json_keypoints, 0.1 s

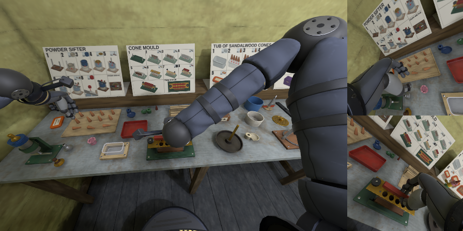R 426 -20 130, 10 0 -100, 100 -1 10, 9, tips 15 33 124, 23 58 125, 7 57 125, -10 43 56, -22 42 51. L 521 378 209, 1 0 -100, -95 -32 0, 22, tips 15 -29 124, 24 -65 126, 6 -66 125, -10 -40 66, -21 -39 59. Base. Camera 131 -8 545, 71 -7 -70, -10 -100 0
{"right": {"points": [414.0, -19.3, 249.6, 411.2, -19.6, 128.8, 440.0, -19.9, 131.6], "thumb": [15.3, 33.4, 124.1], "index": [23.1, 57.7, 125.2], "middle": [7.0, 57.1, 125.3], "ring": [-9.9, 43.1, 55.7], "little": [-21.7, 41.7, 50.9]}, "left": {"points": [520.5, 377.9, 329.0, 501.3, 371.0, 208.9, 541.0, 384.6, 209.1], "thumb": [14.7, -28.6, 124.1], "index": [23.9, -65.3, 125.6], "middle": [6.2, -65.9, 125.4], "ring": [-9.9, -40.0, 66.0], "little": [-21.0, -38.9, 59.5]}, "base": [0.0, 0.0, 0.000]}

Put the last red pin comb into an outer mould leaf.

{"right": {"points": [415.3, -20.5, 240.6, 415.5, -20.7, 120.2, 435.4, -20.5, 121.9], "thumb": [17.1, 49.4, 118.4], "index": [21.8, 49.7, 122.3], "middle": [5.5, 48.4, 121.4], "ring": [-10.0, 43.4, 55.4], "little": [-21.3, 41.7, 50.9]}, "left": {"points": [520.6, 377.6, 329.1, 501.2, 370.7, 209.0, 541.2, 384.5, 209.2], "thumb": [14.8, -29.0, 123.9], "index": [24.1, -65.8, 125.7], "middle": [6.1, -65.8, 125.3], "ring": [-9.9, -39.9, 65.9], "little": [-20.7, -38.8, 59.5]}}
